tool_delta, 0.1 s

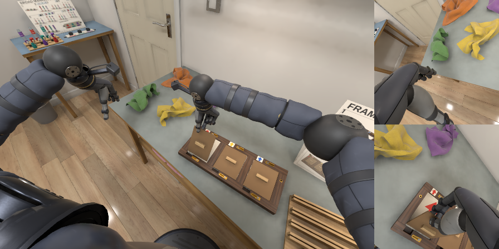R 50 479 397, -17 94 -31, 52 35 78, 0, tips 15 40 124, 23 54 126, 6 53 125, -10 42 56, -22 41 51. L -280 385 423, 1 99 -15, 6 -15 -99, 96, tips 15 12 123, 21 -106 124, 4 -106 125, -13 -107 122, -28 -104 102. Base. Camera 612, 0 75 66, 100 0 0

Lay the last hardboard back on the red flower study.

R497502503506500500500t501508497i500496499m500497499r500501500l501499501 L499500500 B500500500
